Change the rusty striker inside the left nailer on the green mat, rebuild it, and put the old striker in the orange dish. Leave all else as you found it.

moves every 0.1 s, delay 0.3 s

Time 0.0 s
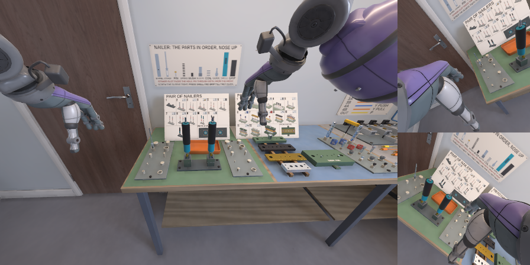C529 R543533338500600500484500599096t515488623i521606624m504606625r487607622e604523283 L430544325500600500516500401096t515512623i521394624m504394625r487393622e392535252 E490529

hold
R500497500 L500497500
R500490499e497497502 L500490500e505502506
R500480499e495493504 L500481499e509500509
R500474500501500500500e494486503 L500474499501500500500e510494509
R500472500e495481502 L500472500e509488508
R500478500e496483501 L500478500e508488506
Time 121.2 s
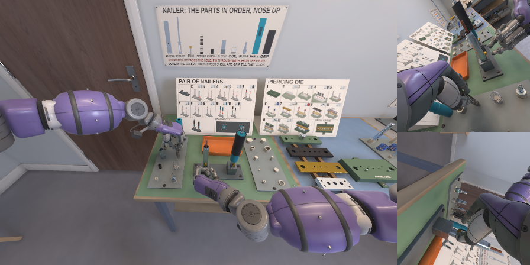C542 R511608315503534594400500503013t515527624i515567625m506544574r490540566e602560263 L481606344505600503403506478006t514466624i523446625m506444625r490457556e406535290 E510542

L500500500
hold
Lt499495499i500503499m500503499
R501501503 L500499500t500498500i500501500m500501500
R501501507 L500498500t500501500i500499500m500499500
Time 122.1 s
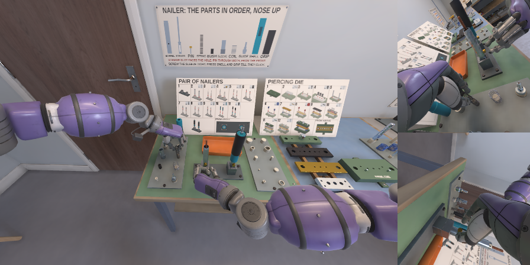C542 R511608318503534594400500503013t515527624i515567625m506544574r490540566e602560263 L481607344505600503403506478009t514468625i524445625m506442625r490457556e407535290 E510542

R500501505 L500480500t501507500i500490500m500491500r500501505
L500474500t501505500i500491500r500503506e496486497
L500476500t501502500r500502507e497487498
L500484499r500501505e498490498
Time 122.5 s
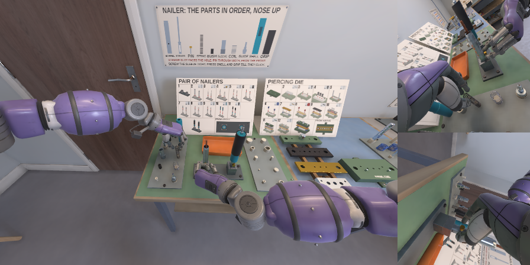C542 R511609321503534594400500503013t515527624i515567625m506544574r490540566e601560264 L481603344505600503403506478020t514472625i524438625m506436625r490458558e406533289 E510542

L500492500e499496499
Lr500500502
hold
hold
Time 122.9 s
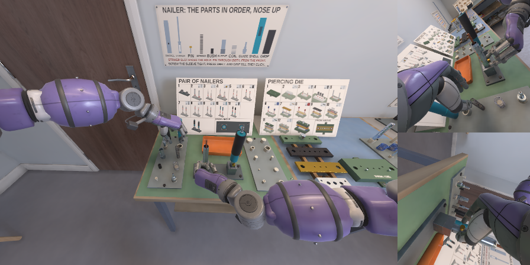C542 R511608321503534594400500503013t515527624i515567625m506544574r490540566e601560264 L481595344505600503403506478027t515474625i524432625m506432626r490460565e405529289 E510542

hold
Lt500504501i499494502m500504498
Lt500515502i498482503m499516486
Lt500528500i496470500m499522469
Lt500532498i495470497m500519458
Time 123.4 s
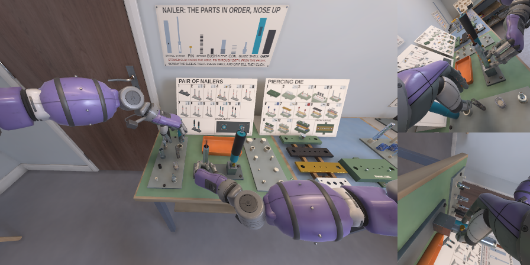C542 R511608321503534594400500503013t515527624i515567625m506544574r490540566e601560264 L481595344505600503403506478027t515474625i524432625m506432625r490460566e405529289 E510542

Lt501525497i494479496m501509465
Lt500513497i495490497m501503483
Lm500501494
Lm500500496
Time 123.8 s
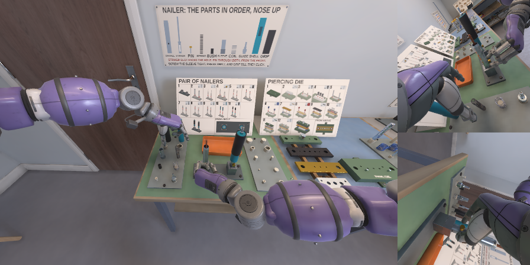C542 R511608321503534594400500503013t515527624i515567625m506544574r490540566e601560264 L481595344505600503403506478065t515507624i518397625m506457583r490460566e405529289 E510542

Rt500502500i500498500 L500499500t500493501i500503501
Rt500505500i500496500 L500494500t500487502i500508502
Ri500496500 L502487499t500485500i500511502
Rt500504500i501495500 L509479496t500486493i500512501
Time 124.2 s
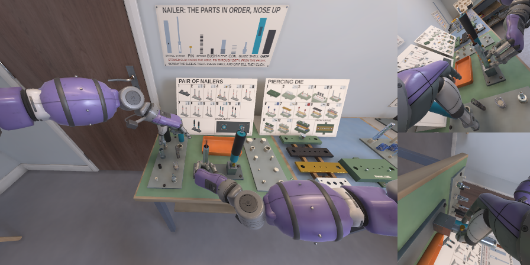C542 R511608321503534594400500503013t515527624i515566625m506544574r490540566e601560264 L481595344505600503403506478070t515510623i515394624m506457575r490460566e405529289 E510542

Rt500504500i501495500 L518473491t500488487i500512494
Ri501495500 L530473485500500499500t501489484i500510490
Rt500504500i500495500 L538477480499500498500t501491488i500511484e512482508
Rt500504500i500495500 L543478477t502488494i501510487
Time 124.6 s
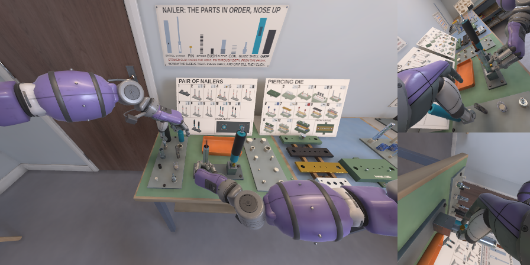C542 R511608321503534594400500503005t515533624i516561625m506544574r490540566e601560264 L485587342505600503403506478043t515491618i515410625m506457574r490460566e405526289 E510542

Rt500501499i500498499 L543480478500500498500t501490498i501511492
Rt500507497i501493497m500500499r500500499 L540486479t501489499i501510497
Rt501512496i502488495m500500497r500500497 L534496483t500492499i501510499
Rt501514495i502487495 L523512489499500499500i501505500e515498509
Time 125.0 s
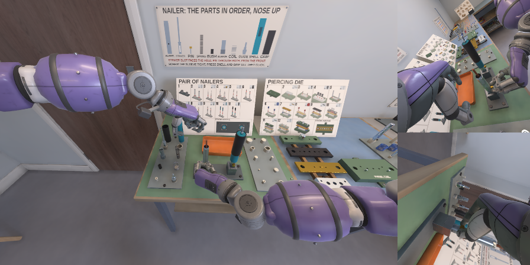C542 R511609321503534594400500503001t515534625i516558626m506544574r490540566e601560264 L501578333507600503403508478022t517478607i516424608m506457574r490460566e411519292 E510542

Rm500500497r500500497 L513524493i501505500e512504508
R500500497t502513496m500500497r500500497 L505525497t500506500
R500499493m500500497 L501518499t500504499i501506498m500500499r500500499
R500500490m500500497r500500497 L500510500t501500500i500502500m500499500r500500501
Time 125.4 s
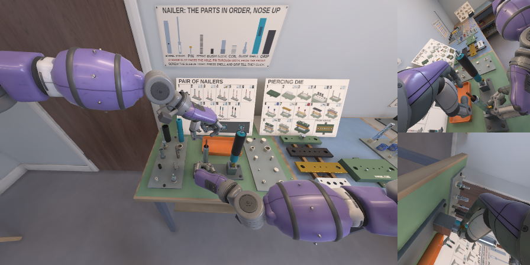C542 R511608321503534594400500503000t514536624i516557625m506544571r490540563e601560264 L512581328508600502403509477010t517470606i518433608m506457574r490460566e417517296 E510542

R500500490e501500499
R500500490m500500497r500501497 Lt500496501m500500501r500500501
R500500490 Lt500499500i500502500r500500499
R500500491 Lt500496498i501505498m500500498r500500497
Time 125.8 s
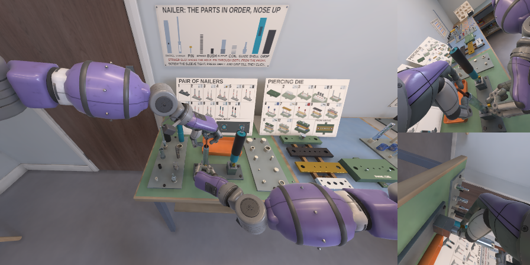C542 R511608318503534594400500503000t515536624i516557625m506544568r490540560e602560263 L512586327509600502403509477010t518472606i518437607m506456574r490460566e418519297 E510542

R500500492m500500497r500501498 Lt500499500i500499500m500499500r500500499
R500500495 Lm500500501r500500501
Li499497501
hold
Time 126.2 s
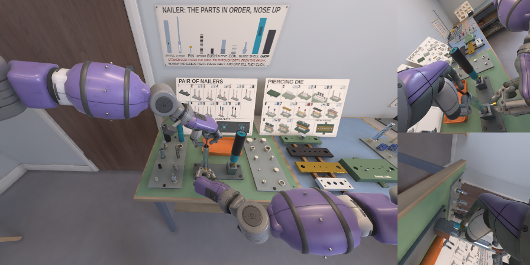C542 R511608314503534594400500503000t515536624i516557625m506544565r490542557e603561262 L512586327509600502403509477006t518469605i519439607m506456573r490460564e418519297 E510542

hold
Lt500495500i501505500
hold
Li501505500
Li500505500
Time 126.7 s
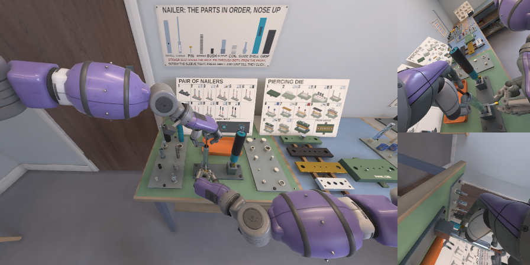C542 R511608313503534594400500503000t515536624i516557625m507544563r490542556e603561262 L512586327509600502403509477007t518469606i518437608m506457575r490460566e418519297 E510542

Lt500499500i500505500
Lt500499500i500505500
Lt500498500i501505500
Lt500501499i500501499
